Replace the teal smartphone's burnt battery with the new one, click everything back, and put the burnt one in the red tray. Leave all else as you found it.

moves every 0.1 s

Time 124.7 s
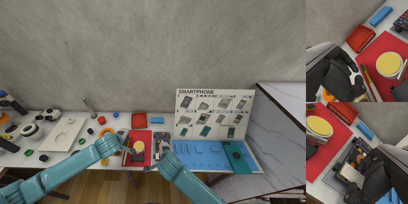C543 R510657310500600499506501600019t517523607i517570608m506545563e565616240 L462647324500600500498500400002t517465607i518441608m506457575e400602258

hold
hold
R506494500 Lt500498499i500501499
R513489501 Lt501495498i501504498m500500498
R528490501m500499504 Lt500498499i500501499m500500499
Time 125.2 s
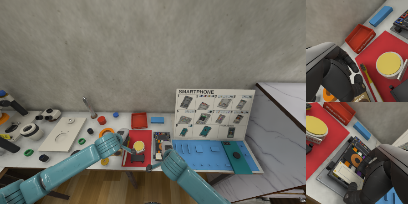C543 R514654310500600500506500600020t517523607i517571609m506545563e567616239 L462647324500600500498500400000t518463605i519443607m507457574e400602258

R544494501t499498500i500502499m500499506e537493494 L501500500t501495498i501504498m500500498
R556498500t499496500i500504499m500500507e549488491 L508500498t501493496i501506497m500500497
R562500500i500503499m500500506 L517500495t501492496i501508497
R565500501500499500500m500500505 L528501492m500500497e520509505
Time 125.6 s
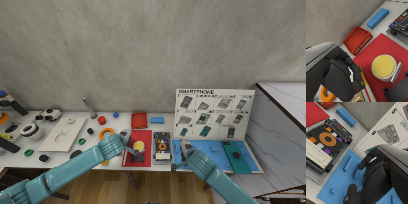C543 R538653311500600500505501600025t516519607i517574608m506544571e586611235 L467647322500600500498500400000t518458604i519447605m507457571e403604258

R565500501m500500504 L538502489t499505503i499496503m500500502e528511506
R565501501500499500500 L548502486i499495503e538514505
R565501501 L554503484e545514504
R565501501 L557503483m500500502e548512503
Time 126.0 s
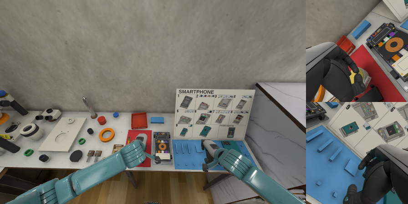C543 R566653311500600500504500600025t516519607i517574608m506544574e608598230 L488648316500600500498500400000t517463606i518443608m507457573e418609261

R565500501500499500500 L556503484e548508502
R565500501 L549505486
R564501501 L540507488
R558501500 L526511492
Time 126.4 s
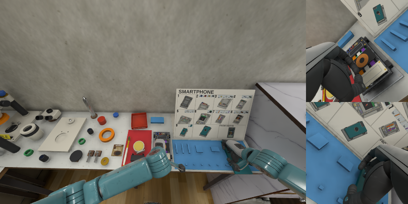C543 R594654312499600500503500600025t516519607i517574608m506544574e622580227 L507651311500600500498500400000t517463606i518442608m507457574e437612261

R550502500500499499500 L513513496
R536504501 L504510499
R522506500
R510504500
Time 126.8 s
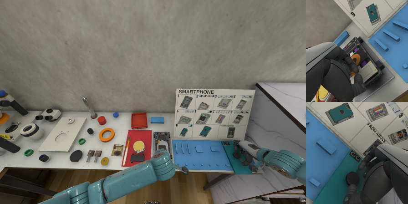C543 R607655312500600500502500600025t516519607i517574608m506544574e627571228 L510654310500600500498500400000t517463606i518442608m507457574e440612260

hold
hold
R500500500
R500501500
R500504501 L499502500
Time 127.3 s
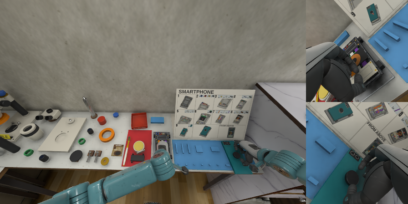C543 R608656312500600500502500600025t516519607i517574608m506544574e627571228 L509654310500600500498500400000t517463606i518442608m507457574e440612260

R500507501 L499505500
R501508501500499500500 L500506500
R501508501 L500506499
R501508501 L500506499
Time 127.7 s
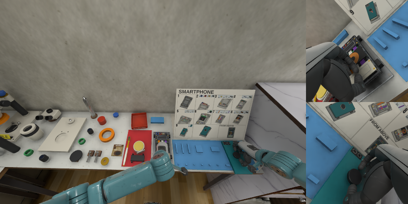C543 R608659313500600500501500600025t516519607i517574608m506544574e626574228 L509656310500600500498500400000t517463606i519442607m507457574e440612259

R500507500t500502500i500497500 L499508499
R500505500t501508500i500495500 L499510499
Rt501510500 L499513499t501501501
R500500501i501495500 L499515498i500500502
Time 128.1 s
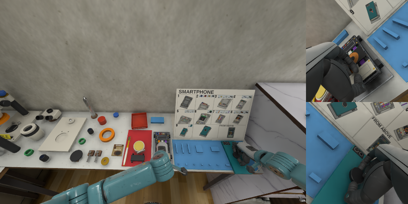C543 R608660313500600500501500600017t517525607i517571608m506544574e626575229 L510657311501600501498501400000t517464605i519443606m507457574e440612259

Rt500499499i500499499 L499516498t501500501i500499502
Rt500498498i501495498m500500499 L499508498t501500501
Rt500502498i501493497m500500497 L499499498t500501502i499498502
Rt500505498 L500492499t500502502i499498502e499499505
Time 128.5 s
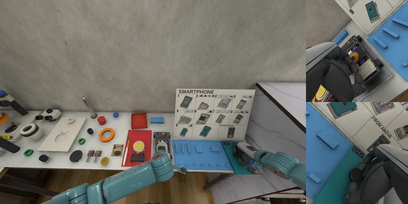C543 R608660313500600500501500600018t517524606i517568607m506544572e625575228 L509656310500600500498500400000t518464606i518442607m507457574e440612258

Rt500507498i501493498m500500497 L500487499t500502501
Rt500507498m500500497 L500490500
Rm500500497
Rm500500497
Rm500500497
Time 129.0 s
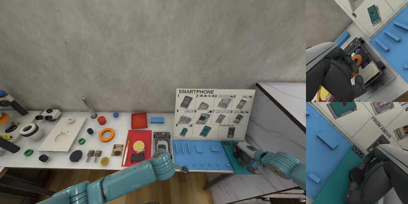C543 R608660313500600500501500600016t517525606i517568607m506544568e625575228 L509653310500600500498500400002t518466606i518441608m507457574e440612260

R499499500 L499499500t500502500i500497500
R498493500m500500497 L494491501500500499500t500508501i499492500
R495487500 L486485502500500498500t499513500i498487500
R481485500 L470487505500500496500t498515501i498484500
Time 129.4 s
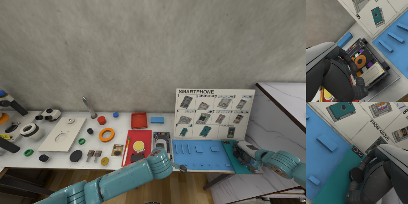C543 R607657313500600500501500600016t517525606i517568607m506544565e626573228 L506649311501600500498500400013t517473607i517433608m507457574e437612260

R466485501t501506498m500501498 L455493508499500494500t497517507i498483508
R452489501 L443497510499500492500t497513509i498488509e439492492
R444493502 L438500511499500491500i499493507e434486489
R440496502 L436500511500500491500e434480485
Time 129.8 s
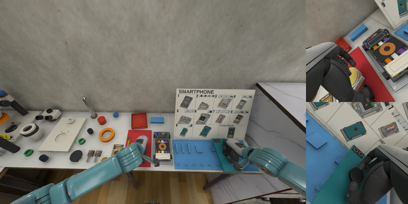C543 R588653313500600500501500600017t517525606i517568607m506545563e622582228 L484648314512599499498499400038t514490615i515416616m507457574e413609256

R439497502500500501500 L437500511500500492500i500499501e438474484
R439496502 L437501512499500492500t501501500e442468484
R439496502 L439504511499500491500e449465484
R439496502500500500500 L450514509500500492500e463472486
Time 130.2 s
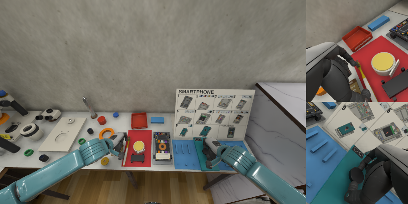C543 R562651314500600500502500600017t517525606i517568607m506545563e608598232 L458648319525597498498499400040t515491616i515415617m507457574e388596249

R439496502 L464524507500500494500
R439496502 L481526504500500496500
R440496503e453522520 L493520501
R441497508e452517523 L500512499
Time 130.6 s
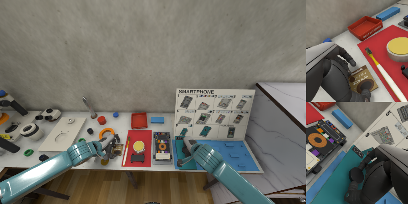C543 R536649315500600500502500600017t517525606i517568607m506545563e588610239 L448657321531595498497499400041t515491616i515415617m507457574e383592246

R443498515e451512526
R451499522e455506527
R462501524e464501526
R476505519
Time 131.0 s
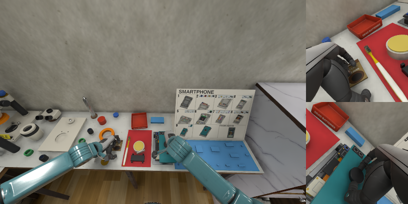C543 R515649323500600499502501600017t517525606i517568607m506545563e569613251 L449659321531595498497499400041t515491616i515415617m507457574e384593246

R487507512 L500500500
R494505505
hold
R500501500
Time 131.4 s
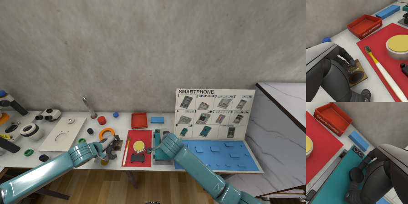C543 R511651326500600500501500600017t517525606i517568607m506545563e565613253 L449659321531595498497499400041t515491616i515415617m507457574e384593246

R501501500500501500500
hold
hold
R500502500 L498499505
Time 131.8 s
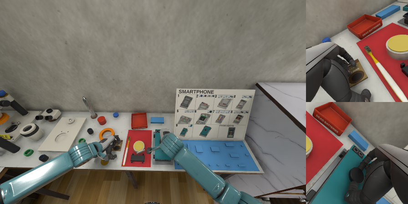C543 R511651326500600500502500600017t517525606i517568607m506545563e565613253 L448659321531595498497499400041t515491616i515415617m507457574e384593246

R500504500 L497499510
R500506500 L496499512500499500500
R500506500 L496499512
R500505500 L496501511
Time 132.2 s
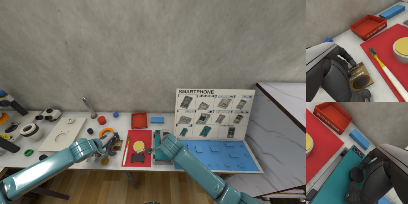C543 R511653326500600500502500600017t517525606i517568607m506545563e565613253 L447658325531595499498499400041t515491616i515415617m507457574e384593249

R500506500 L497505509
R500506500 L498508505
R500506499 L499509502
R500506499 L500506500
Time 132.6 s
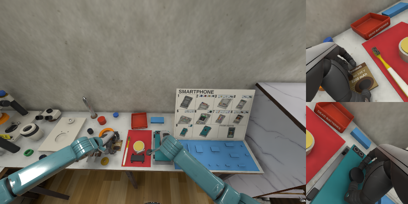C543 R511656326500600500502500600017t517525606i517568607m506545563e565613252 L446661328531595499498499400041t515491616i515415617m507457574e385593251

R500509499 Lt500497497i500503496
R500511499 L500502500t500496498i500502500
R500512498 L500503500t501495500i501505500m500500499
R500512498 Lt501495500i501505500m500500497
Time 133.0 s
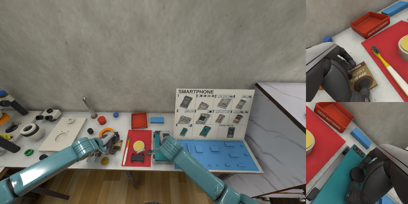C543 R511656327499600501503499600016t517526605i517568606m506545563e565614252 L446662328531595499498500400037t515489614i515417616m507457574e386594251

hold
R500512499 Lt500496499m500500497
Lm500500497
R500511499499500499500 L500503501499500500500
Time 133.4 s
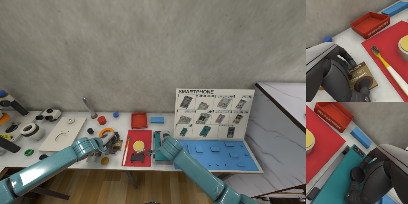C543 R511656327499600501503499600016t517526604i517569606m506545563e565614252 L446662328531595499498500400035t516488614i516419615m507457569e386594251

Lt500495499i500504499m500500498
Lt500494499i500505499m500499498
R500510499
R500503500 L500501500t500492499i500506499m500500497
R500497500t501504500i501494499 L499499500i500507499m500500497
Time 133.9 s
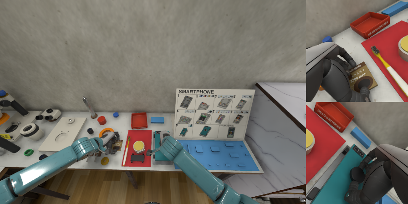C543 R511656326500600500503500600016t517526605i517569607m506545563e565614252 L446661328531595499498499400035t515488613i515420615m507456566e386594251

R499495501t500501500i500498500 L499497500
R499496501t500500499i500500499 L500494500
Rt499499499i500501499 L500487500t501491498i502508498m500499498
Rt499498500i500501499 L500479501
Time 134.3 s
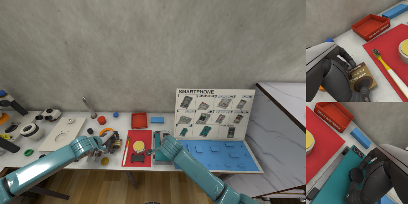C543 R511655326500600500503500600019t517524606i517570607m506545563e565614252 L446657328531595498498499400035t515487613i515419615m507455564e385593250

Rt500497500i500502499 L502470504500498500500
R500497500t500497500i500502500 L506464508500494500500
R501490500t500498499i500502500 L512469516500489500500
R501480499m500499503 L518479524500484500500e523515518
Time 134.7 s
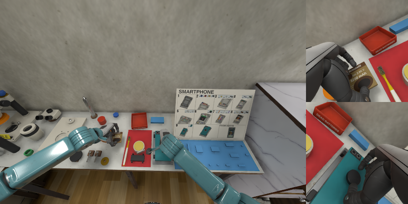C543 R511652326500600500503500600023t516521606i517572606m506545563e565613252 L449644333531595502510499401035t516487613i516419615m507455563e385592253

R503466498t500499500i500501501m500499507e505496510 L521489529500482500500
R508456496t499496501i499504501m500498507e515492518 L522497531500481500500
R522460490t499491507i498510507m500499507e526492510 L523500532500481500500
R537470483t499487513i498514515m500500505e534495495 L524500532500482500500
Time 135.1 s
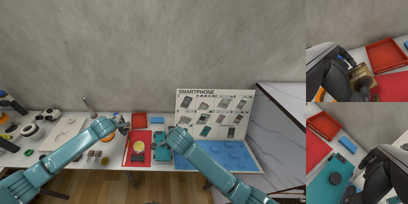C543 R518635323500600500503500600031t516515610i515580611m506543571e571611257 L459643347530595510537498407035t516487613i516419615m507455563e401601263

R546482477t500488515i499512515e540496482 L524500531500482501500
R550489475 L523500531501481501500
R551492476t500497505m500500501 L523500532501481500500
R550493476 L523501532500482500500
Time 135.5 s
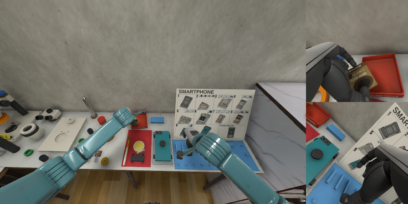C543 R539630313500600500503500600046t516505623i515589624m506543574e589608247 L469643361526595518561498421035t516487613i516419615m507455563e422603274

R549493476t499499501 L522505531500482500500
R546494478 L521510528501483500500
R535495483t500499500 L514515518501490501500
R524496489e525479484 L506517508
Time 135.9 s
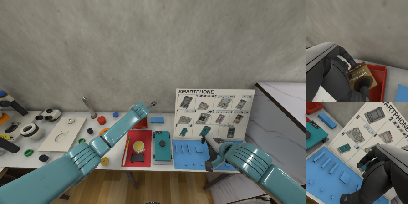C543 R556627304500600500502500600047t515504623i515589624m506543574e607598233 L475648371521595522575499434035t516487613i516419615m507455563e441598283

R512498494e514487493 L500513503
hold
hold
hold
L499505498500499500500
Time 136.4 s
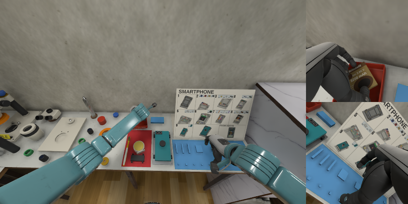C543 R558627303500600500503500600047t515504623i515589624m506543574e611595231 L476650371521595522575499434035t516487613i516419615m507455563e442597284

L498510498500498500500
L499513498500498500500
L499514498500498500500
L500514499
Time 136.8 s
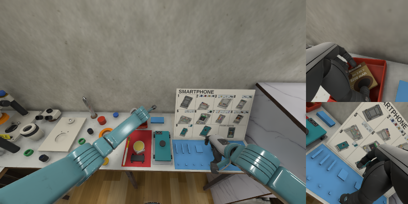C543 R558627303500600500503500600047t515504623i515589624m506543574e611595231 L475655370521595523577499436035t516487613i516419615m507455563e444598283

L500514499500498500500
L500513500e504496503
L500511500500499500500e502496504
L499506500e501497503
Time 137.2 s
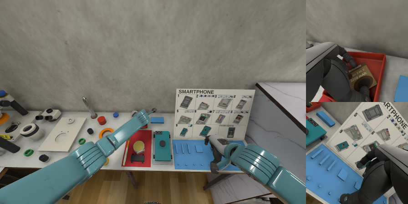C543 R558627303500600500503500600047t515504623i515589624m506543574e611595231 L475660370520595524578499438035t516487613i516419615m507455563e446597284

hold
hold
hold
Lt500496499i500504499
Lt499500500i500500501
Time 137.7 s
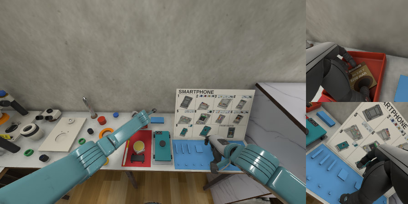C543 R558627304500600500503500600047t515504623i515589624m506543574e611595231 L475661370520595524578499438036t516487613i516419614m507455563e446597284

Lt500501502i500499502
Lt500502504i500498504
Lt501502505i500497505
Lt500502503
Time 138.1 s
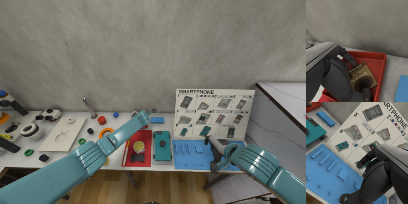C543 R558627304500600500503500600047t515504623i515589624m506543574e611595231 L475660371520595524578499438039t516490617i516416619m507455563e446597284

Lt500501502i500499502
Lt499501501
L500500500t500501501i500499501
L500494500
L500489500t500501500
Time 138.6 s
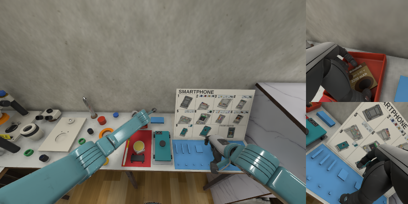C543 R558627303500600500503500600047t515504623i515589624m506543574e611595231 L475659370520595523578499438041t516491619i516415620m507455563e445597284

L500485500i500500499m500501503
L500483500t499501500i499500499m500501507
L500480500t499501500i499499499m500502507
L501474496m500501507
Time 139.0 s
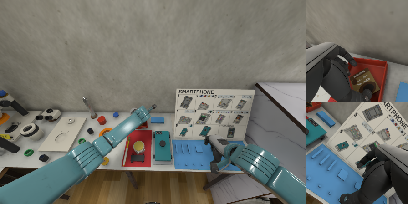C543 R558627303500600500503500600047t515504623i515589624m506543574e611595231 L475652370520595523578499438041t515491619i515415619m507456569e443597284

L503467489m499500505
L506464480
L508466472e490507493
L509471469m500500501e491507492
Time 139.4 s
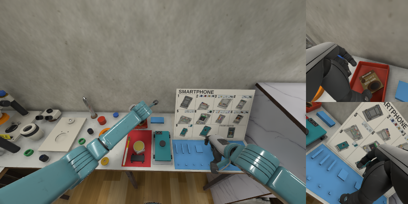C543 R558627304500600500503500600047t515504623i515589624m506543574e611595231 L477637362520595524578499438041t515492618i515414619m506456573e438600281

L510474469e496506492
L508479474e499505494
L506485481
L503492489
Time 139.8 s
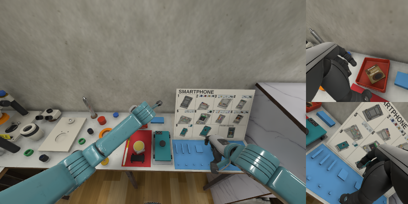C543 R558627303500600500503500600047t515504623i515589624m506543574e611595231 L481628351520595524578499438041t515492618i515414619m506457574e437602278

hold
L501500499
hold
L500500500
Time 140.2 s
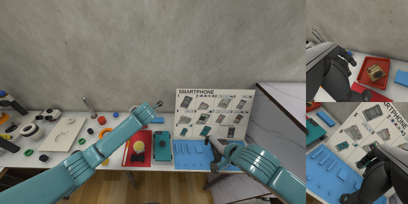C543 R558627303500600500503500600047t515504623i515589624m506543574e611595231 L481627350520595524578499438041t515492618i515414619m506457574e437602278

hold
hold
hold
hold
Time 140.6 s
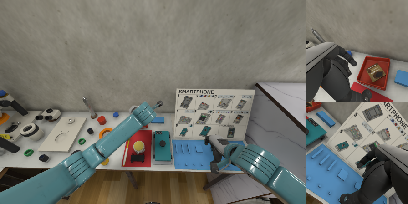C543 R558627303500600500503500600047t515504623i515589624m506543574e611595231 L481627350520595523578499438041t515492618i515414619m506457574e437602278

hold
hold
hold
hold
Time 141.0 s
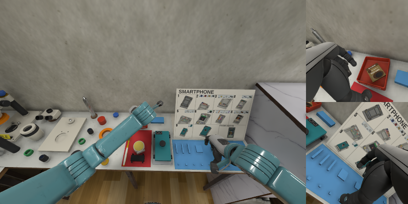C543 R558627303500600500503500600047t515504623i515589624m506543574e611595231 L481627350520595523578499438041t515492618i515414619m506457574e437602278

done
